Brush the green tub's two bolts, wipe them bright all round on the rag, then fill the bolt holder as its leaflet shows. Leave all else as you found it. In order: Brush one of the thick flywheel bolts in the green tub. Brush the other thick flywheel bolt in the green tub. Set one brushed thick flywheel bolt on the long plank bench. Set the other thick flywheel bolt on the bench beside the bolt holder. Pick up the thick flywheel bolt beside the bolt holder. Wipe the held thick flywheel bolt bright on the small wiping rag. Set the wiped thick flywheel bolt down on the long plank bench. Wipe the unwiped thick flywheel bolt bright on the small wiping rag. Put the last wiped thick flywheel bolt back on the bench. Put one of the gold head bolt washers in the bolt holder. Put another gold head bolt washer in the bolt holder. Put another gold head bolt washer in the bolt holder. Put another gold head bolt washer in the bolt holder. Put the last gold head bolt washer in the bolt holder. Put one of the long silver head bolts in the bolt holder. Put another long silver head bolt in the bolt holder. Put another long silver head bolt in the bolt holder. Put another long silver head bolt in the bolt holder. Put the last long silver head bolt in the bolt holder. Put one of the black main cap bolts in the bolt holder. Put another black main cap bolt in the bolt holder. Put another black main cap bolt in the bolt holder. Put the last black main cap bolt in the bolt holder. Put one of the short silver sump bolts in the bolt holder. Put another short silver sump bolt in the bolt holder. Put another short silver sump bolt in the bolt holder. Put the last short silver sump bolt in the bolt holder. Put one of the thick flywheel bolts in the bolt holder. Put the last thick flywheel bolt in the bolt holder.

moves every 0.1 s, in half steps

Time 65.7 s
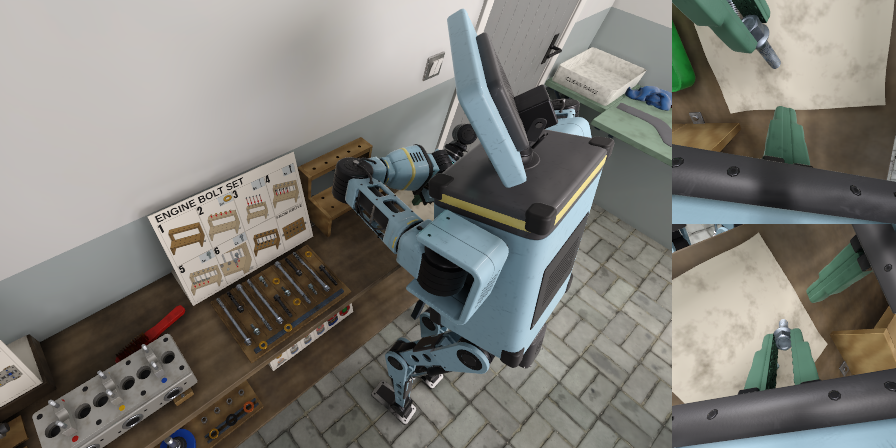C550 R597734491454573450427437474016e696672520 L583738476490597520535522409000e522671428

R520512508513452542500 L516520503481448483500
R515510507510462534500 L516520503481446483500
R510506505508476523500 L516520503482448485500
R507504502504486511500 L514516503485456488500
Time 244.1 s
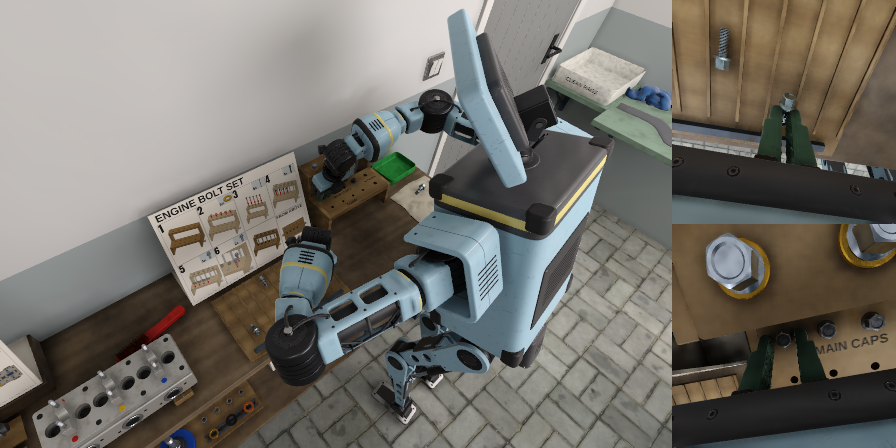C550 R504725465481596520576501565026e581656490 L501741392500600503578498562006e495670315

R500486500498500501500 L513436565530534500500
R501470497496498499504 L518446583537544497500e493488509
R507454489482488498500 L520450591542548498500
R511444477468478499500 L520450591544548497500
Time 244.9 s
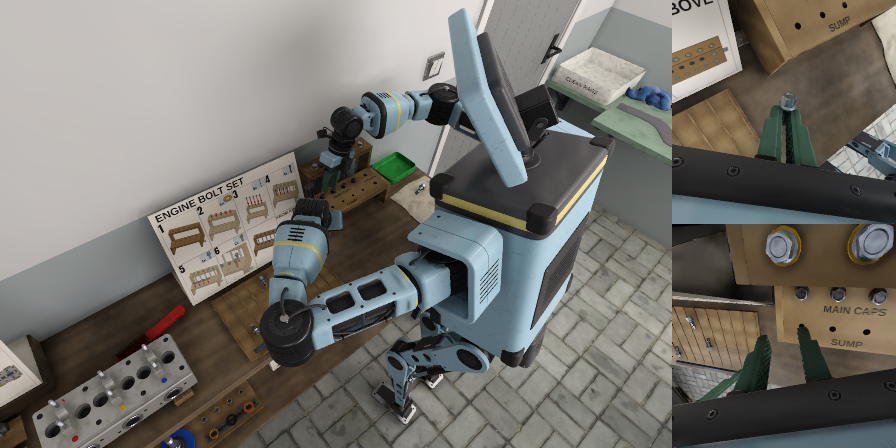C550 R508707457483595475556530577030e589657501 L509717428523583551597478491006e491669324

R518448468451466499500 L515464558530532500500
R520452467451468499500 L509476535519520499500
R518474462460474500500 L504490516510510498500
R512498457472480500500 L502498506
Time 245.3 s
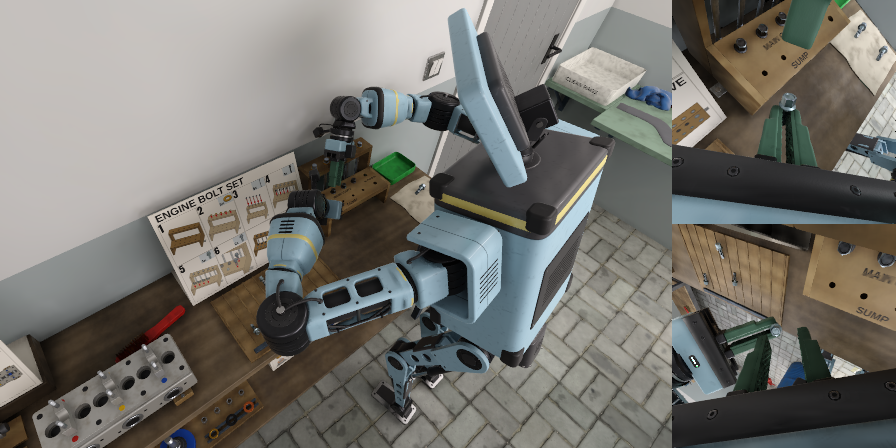C550 R512698450493581441538557573030e590665503 L512712438533574559594481471006e489672328

R503514463485490499500
R501522474e493510494
R500516487 Le498492501
hold
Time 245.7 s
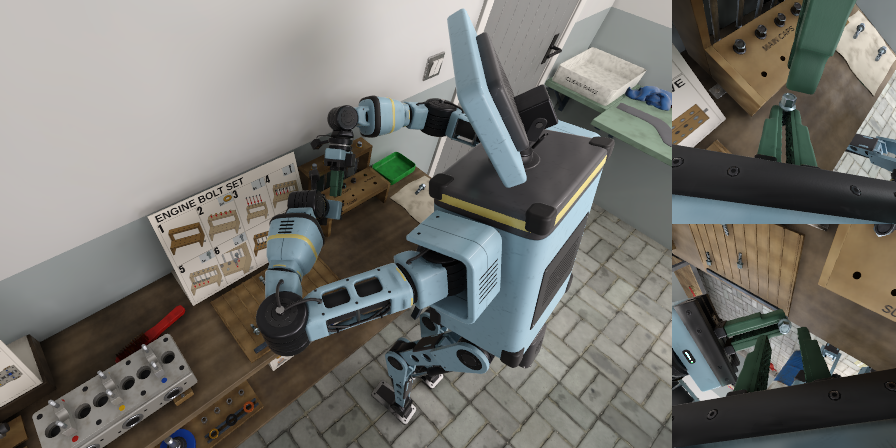C550 R513701444496576436535561571030e589668501 L512712438534574559594480471006e489671328

R500500500
hold
R499504498
R499512492
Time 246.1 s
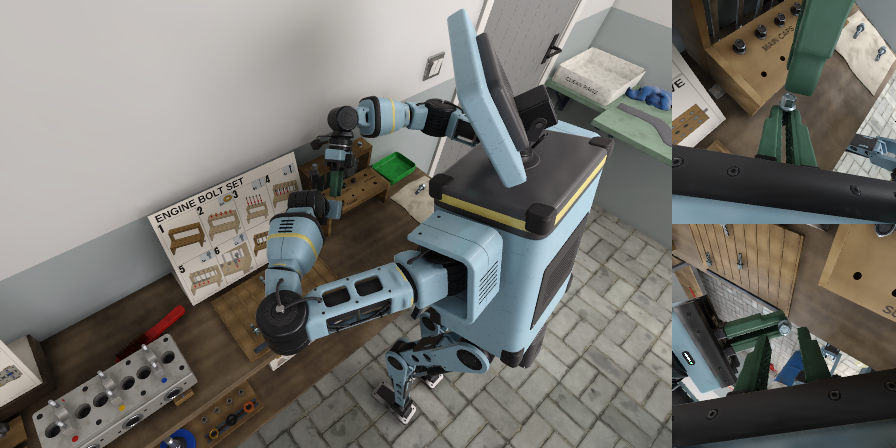C550 R513702443496577436535561571030e589668501 L512712438533574559594480471006e489671328

R499520485
R498522482
R498520484
R501512491
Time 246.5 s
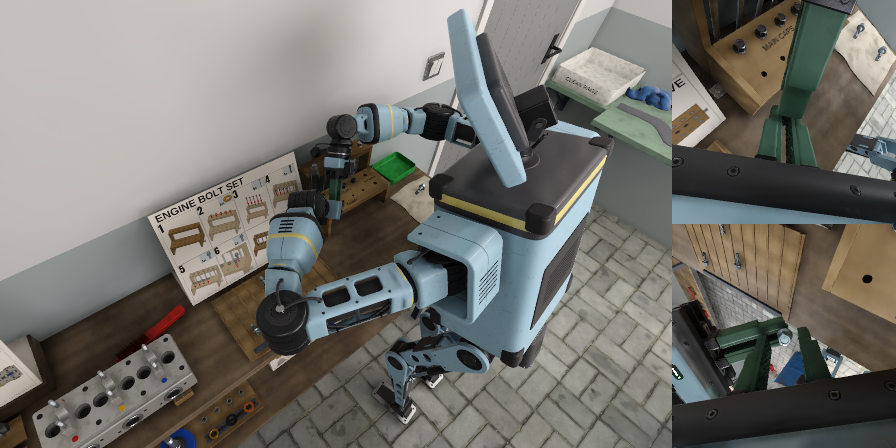C550 R513706440496577436535561571030e588671499 L512712438533574559594480471006e489671328

R501504497
hold
R498500501500498500470
hold
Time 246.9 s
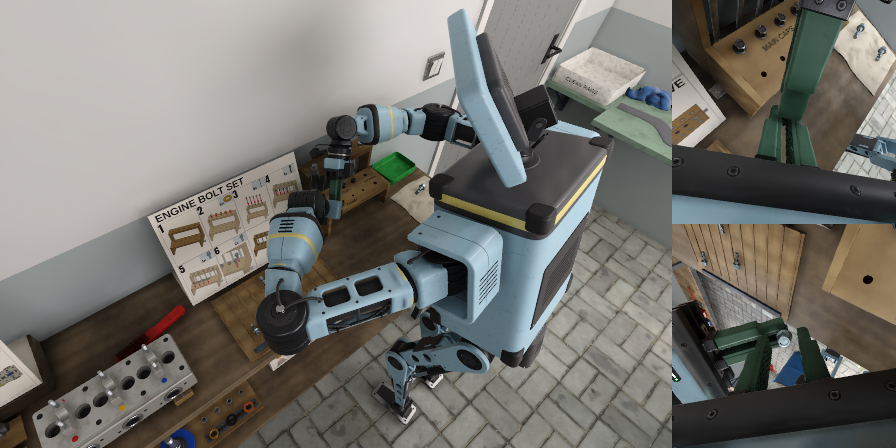C550 R512706440497577436535561571021e588671499 L512712438533574559594480471006e489671328

R500500500500500500500
hold
hold
hold
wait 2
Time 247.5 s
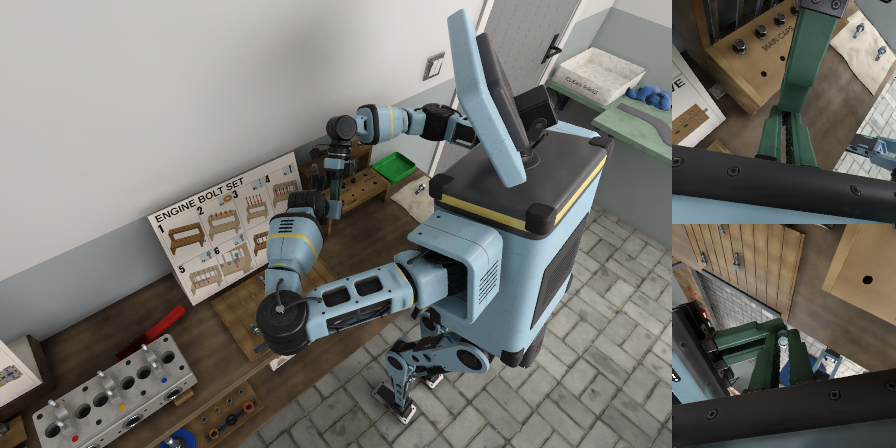C550 R512706440496577436535561571010e588671499 L512712438534574559594480471006e489671328

L500500500500500500519
hold
hold
hold
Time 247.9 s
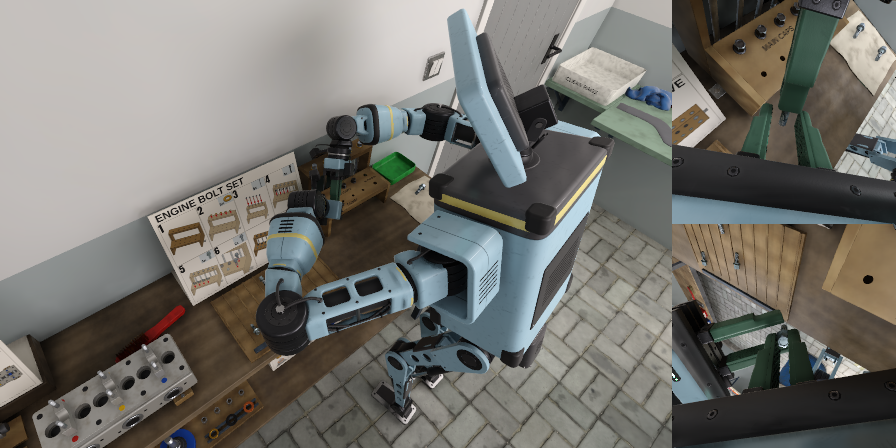C550 R513706440496577436535561571010e588671499 L512712438534574559594480471025e489671328

L496494495
L493484486
R505500509504504499500 L479488467492492501493
R515502522511508496500 L462506444481478501500
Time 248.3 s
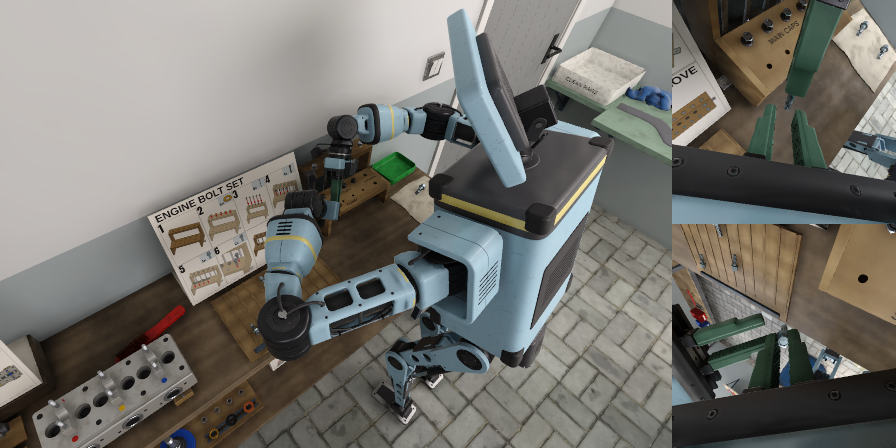C550 R513706441496578438537559572010e588671500 L508710432530576557595480476018e490669325

R529504545523516494500 L451528431471466502500
R545506571536526489500 L447550424463460503500
R557506592546532485500e545438552 L447560424460456502500
R564506598549534482500e544430544 L446564422460454502500
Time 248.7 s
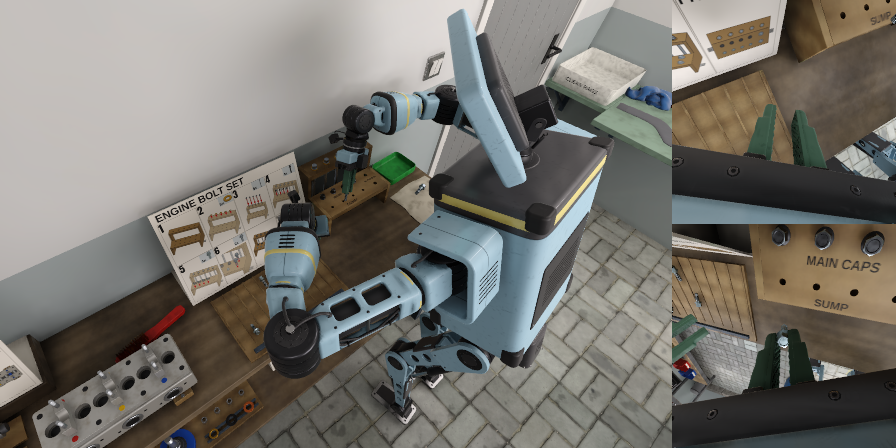C550 R524708458493593464556534576010e596662510 L497721416514590541597479513018e494666317

R565506597549534482500e540436532 L447564419458454502500
R563504596550534484500 L447562419458454502500
R552508579540528487500 L448560421460454502500
R532518548524516491500 L451558424463456503500
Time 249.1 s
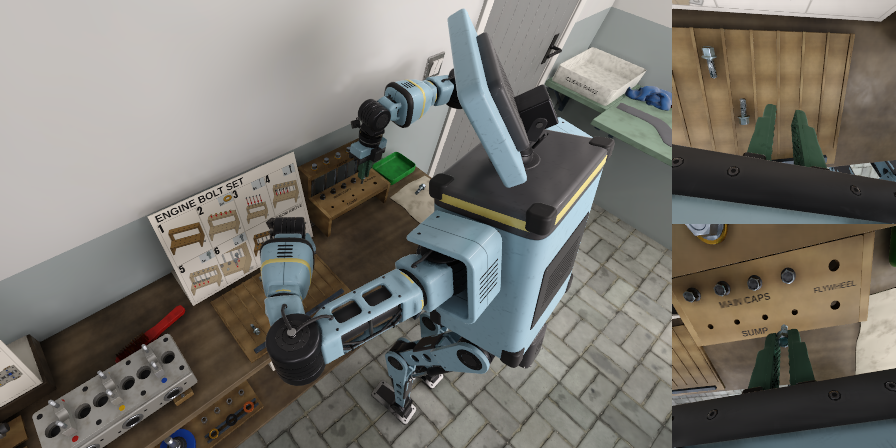C550 R536710476498600496575504566010e604651516 L485734398502599515586490550018e495667314

R514520520511508494500 L460548436467464503500
L473534455477476502500
R500502500502500499500 L487518475487486500500
L497506491494494500500
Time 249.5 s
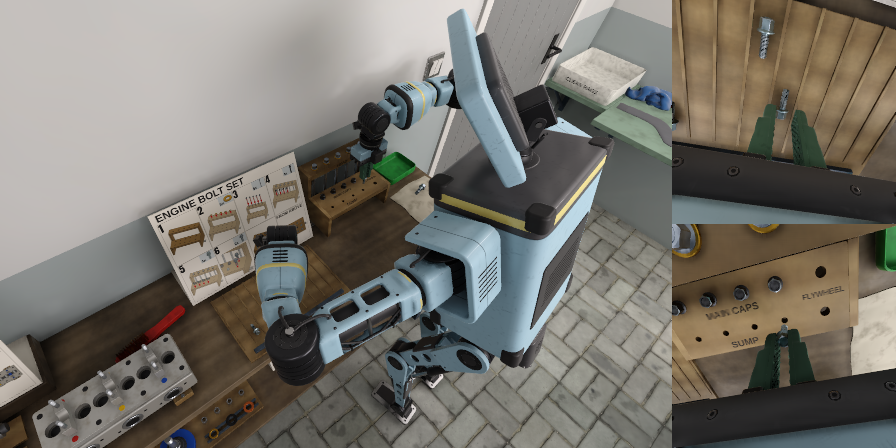C550 R537712477500600499576501565010e604651516 L480740389500600500576500565018e495668315

hold
hold
hold
R501512497 L495506504
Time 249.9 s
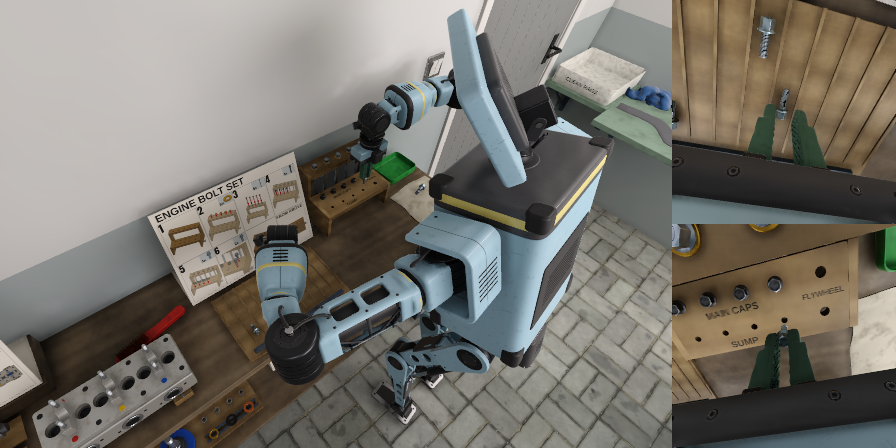C550 R537712477499600499576501565010e604651516 L480740389500600500576500565018e495668315

R502524495 L491514510
R503530497 L491526510
R502528499 L494532507
R499522503 L496528501
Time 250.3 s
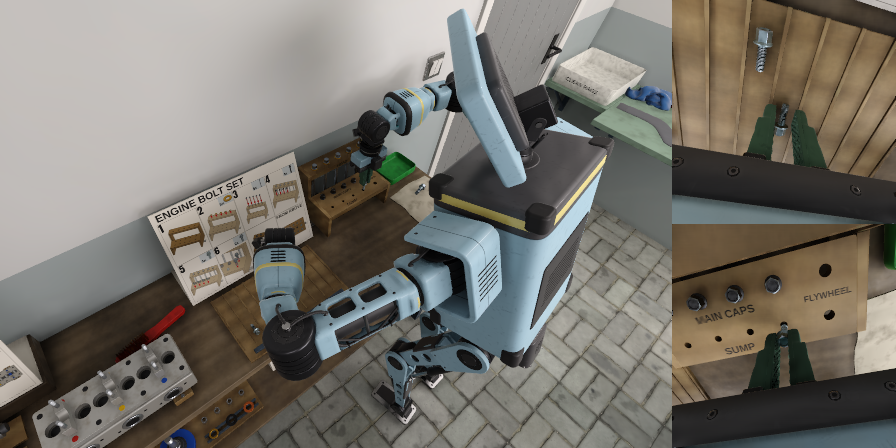C550 R537718477500600499576501565010e604654516 L478746391500600500576500565018e494671318

R497516503 L499520498
R498514501 L502510499
R500510500
R500506500
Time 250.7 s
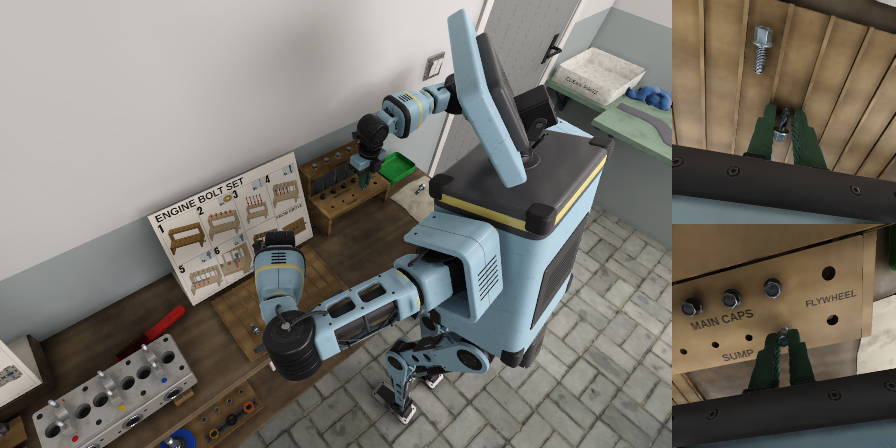C550 R537721477500600499576501565010e604656516 L478748390500600500576500565018e494671318

hold
hold
hold
R500508500 L500500500500500500482
R500518500e500502500
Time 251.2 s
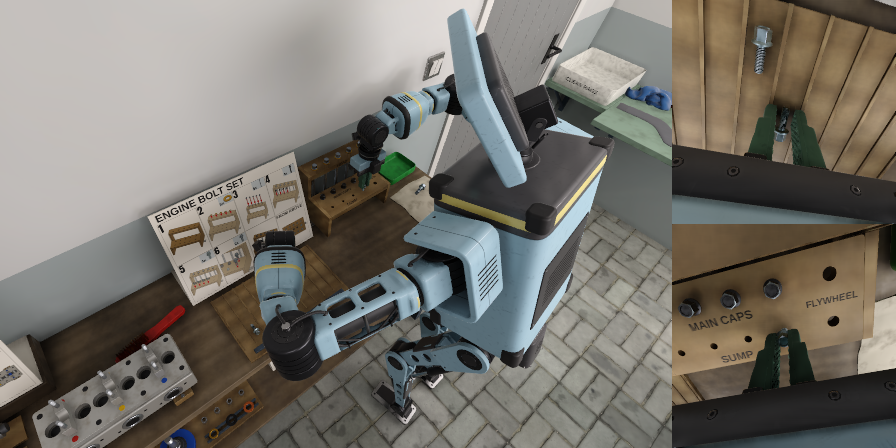C550 R537722477500600499576501565010e604656516 L479748390500600500576500565010e494671318

R500522500
R500518500
hold
R500504500500500500513 L500498500
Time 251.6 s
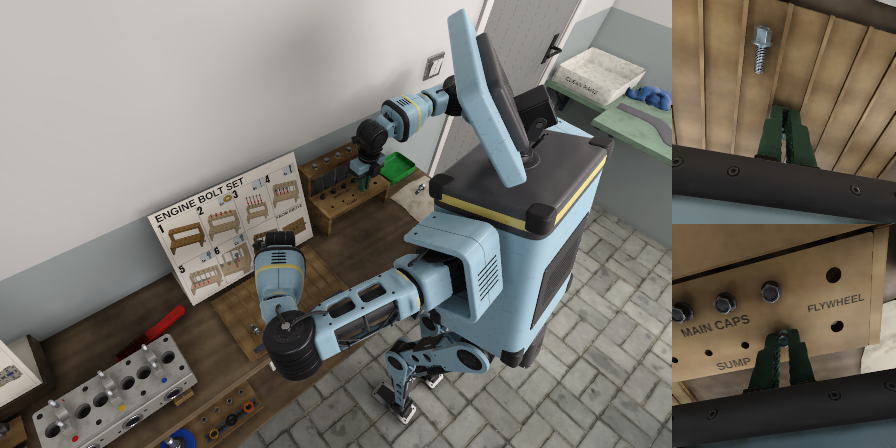C550 R537725477499600499576501565011e604657516 L479748390500600500576500565006e494671318

L500484500
R500498500 L501466504499500498500
R499482498 L511442517499492492500e493482509
R497466492499502504506 L523426534498480482500
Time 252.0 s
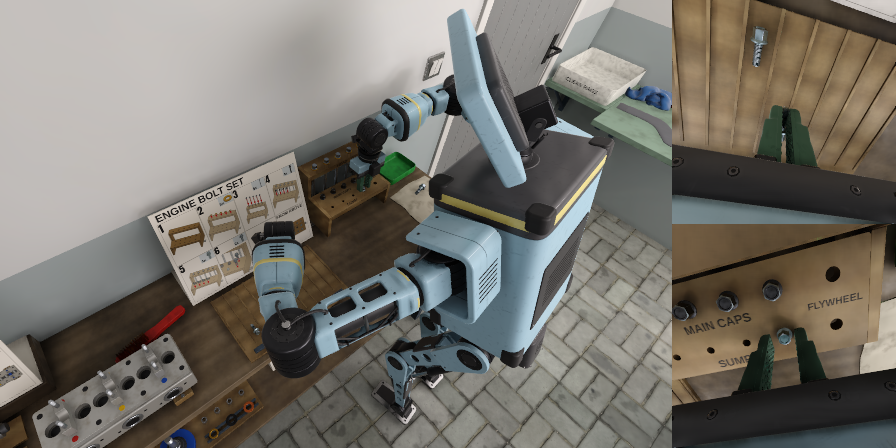C550 R537723477499600499576501565029e604657516 L480738393504600500573497568006e493669318

R488448468499510515500 L540424558498468471500
R477436442497520527500 L554430578496460461500
R467430422496526536500 L557430586495456457500
R464430413498530541500e482458481 L556430588495454457500
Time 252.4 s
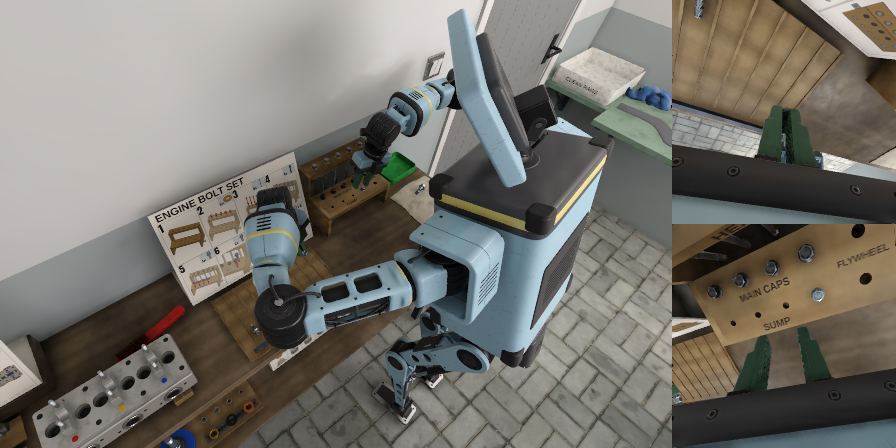C550 R532709463477597499583520552029e603651515 L491723410532595503545482587006e488669331

R464430409499530543500e474456471 L556430590497454456500
R465428411496530542500e467460461 L556428588498454458500
R465428411494532543500e462460454 L552430585498454460500
R465434415496530542500 L549438580497458463500e492498541
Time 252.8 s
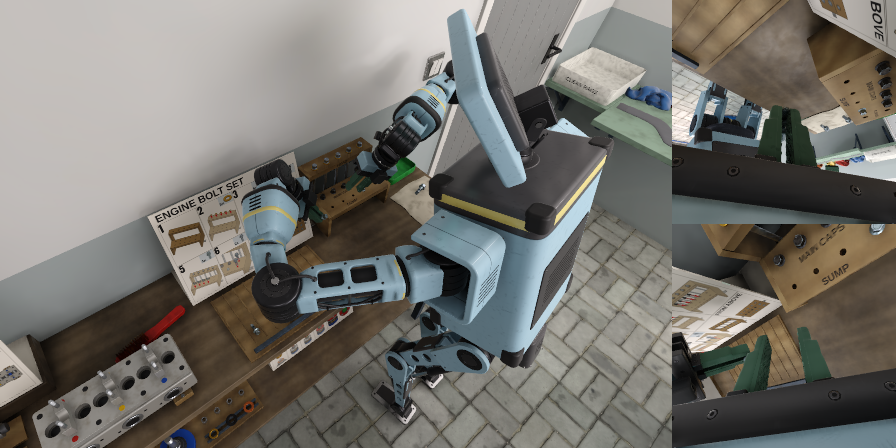C550 R524693443448585506582548531029e596641507 L503708430556581516506476597006e484670343

R459452430499526537500 L535452560498470471500e496496529
R456482450497520527500 L520470537499482481500
R462510478497510514500 L511488517501490491500
R473520497
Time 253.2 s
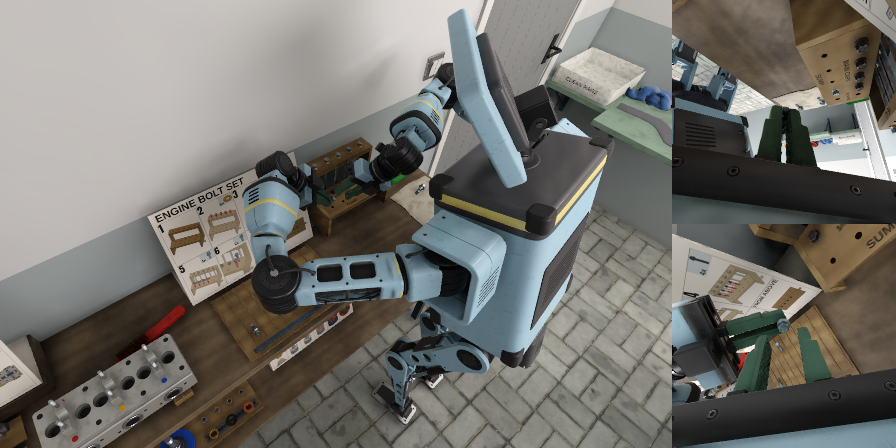C550 R516691434436576511576561521029e588639496 L508702437563574523491477597006e484669348

R486514503501500502500
L500500500
hold
hold
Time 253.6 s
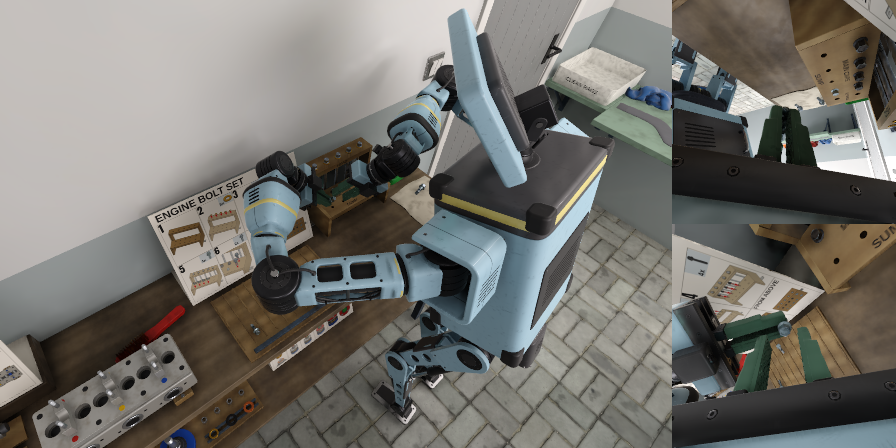C550 R515692435435575512576562521029e587641496 L508702437563574523491477597006e484669348

R494510502
R486520503
R484522502
R485516501
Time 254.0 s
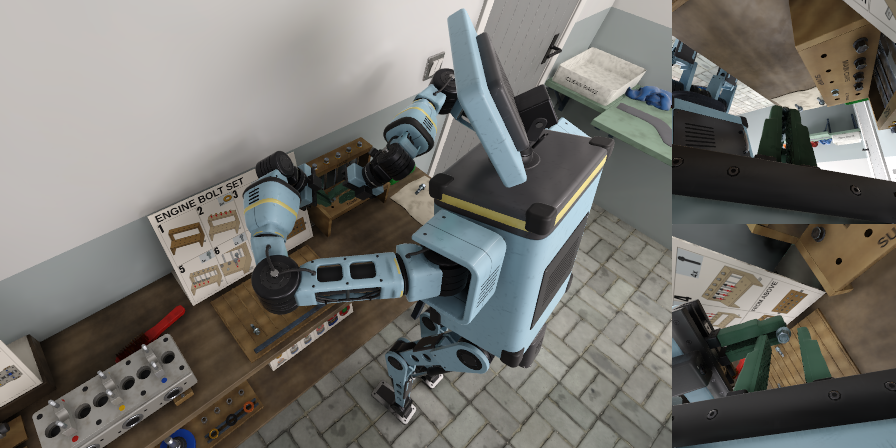C550 R512695435436576512576561521029e586643495 L508702437563574523491477597006e484669348

R492510501
hold
hold
R501500502500500500470
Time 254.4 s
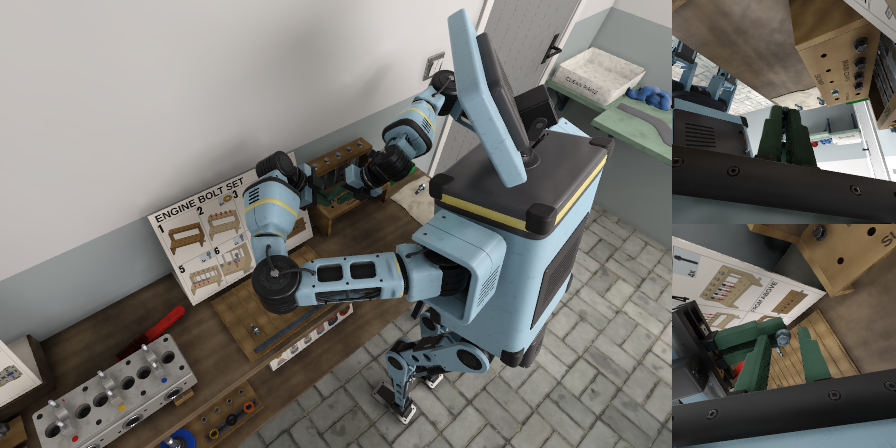C550 R511696435435576512576562521029e586644495 L508702437563574523491477597006e484669348

hold
R500500500
hold
hold
hold
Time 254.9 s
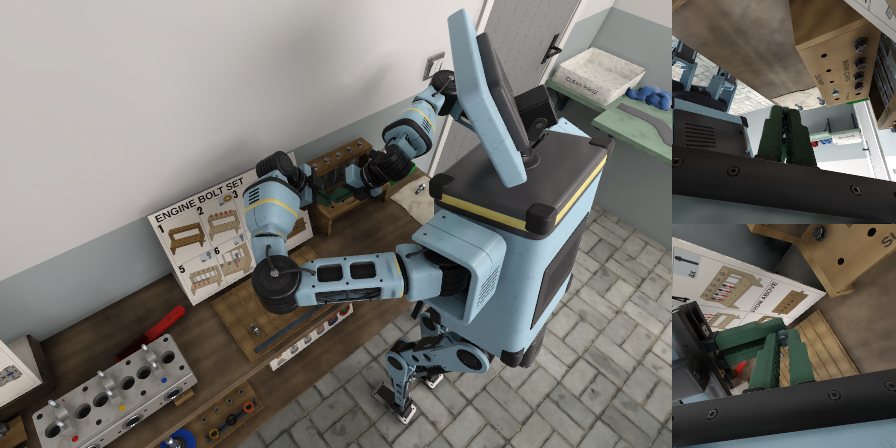C550 R511696435435575512576562521010e586644495 L508702437563574523491477597006e484669348

L500500500500500500520
hold
hold
hold
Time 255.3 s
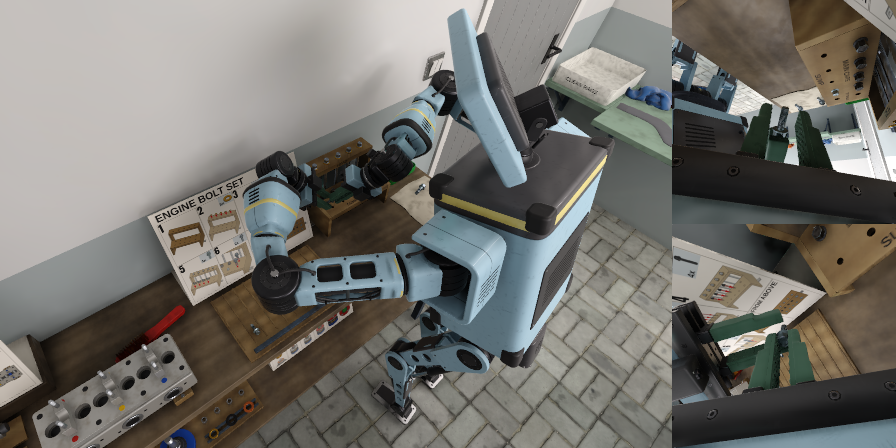C550 R511696435436576512576561521010e586644495 L508702437563574523491477597026e484669348

L493494498
L483482494
R503502508501496496500 L466490478500508506492
R509508520500490487500 L447518453501522521500
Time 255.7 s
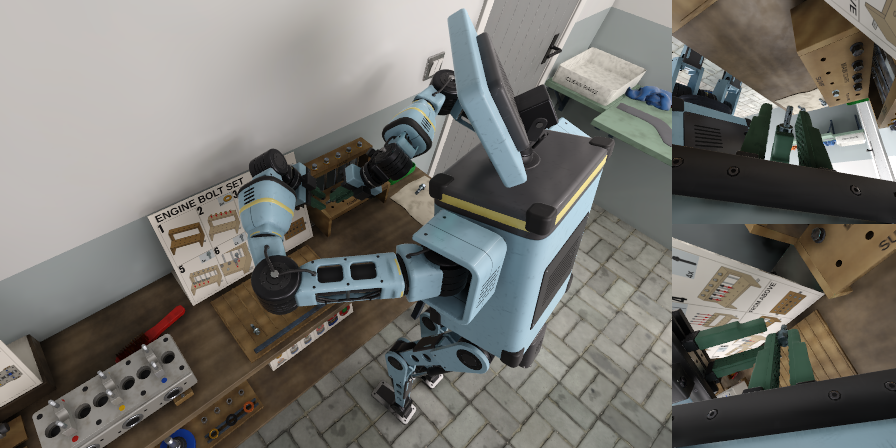C550 R512697436437577510577559523010e586644496 L502701433561577521497476597020e484668347

R520516542501482474500 L436548436503534531500
R533526567503472461500e535500545 L434568430502540535500
R541532583504466452500e541502549 L433578429502542540500
R544532590504462447500 L433582427502542542500
